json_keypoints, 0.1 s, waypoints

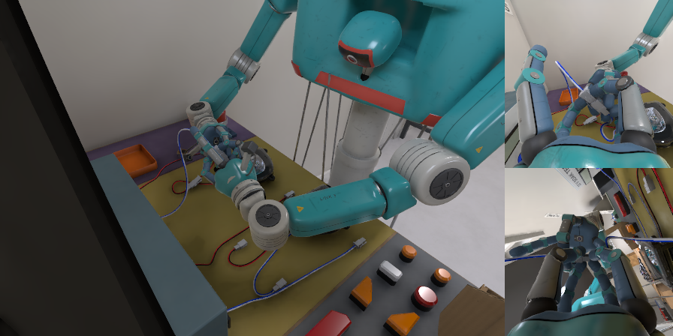R 397 -121 1014, 35 94 5, -92 35 -19, 10, tips 0 -16 124, 9 0 121, 0 8 121, -14 0 123. L 418 -131 1043, -22 -97 13, -78 25 58, 7, tips 0 10 110, 76 0 121, 0 -11 109, -76 0 121. Base. Camera 717 283 1403, -55 -55 -63, -73 69 3
{"right": {"points": [355.3, -233.2, 1007.4, 411.0, -126.3, 1016.6, 383.4, -115.7, 1010.9], "thumb": [0.0, -15.7, 124.0], "index": [9.3, 0.0, 120.7], "middle": [0.0, 7.8, 120.9], "ring": [-13.8, 0.0, 122.9]}, "left": {"points": [443.8, -15.3, 1027.1, 407.2, -127.9, 1050.8, 428.5, -134.9, 1035.0], "thumb": [0.0, 10.4, 109.7], "index": [75.7, 0.0, 121.4], "middle": [0.0, -10.5, 108.8], "ring": [-75.6, 0.0, 121.5]}, "base": [0.0, 0.0, 0.000]}

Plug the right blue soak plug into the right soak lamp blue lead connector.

{"right": {"points": [355.4, -233.6, 1007.8, 406.4, -124.9, 1016.3, 388.1, -117.8, 1012.5], "thumb": [0.0, -2.3, 117.8], "index": [-0.9, 0.0, 114.9], "middle": [0.0, -3.2, 114.7], "ring": [2.2, 0.0, 114.3]}, "left": {"points": [442.3, -14.7, 1021.7, 408.0, -128.4, 1041.6, 423.5, -133.4, 1030.0], "thumb": [0.0, -3.1, 98.7], "index": [75.4, 0.0, 121.6], "middle": [0.0, 9.3, 92.6], "ring": [-75.3, 0.0, 121.6]}}
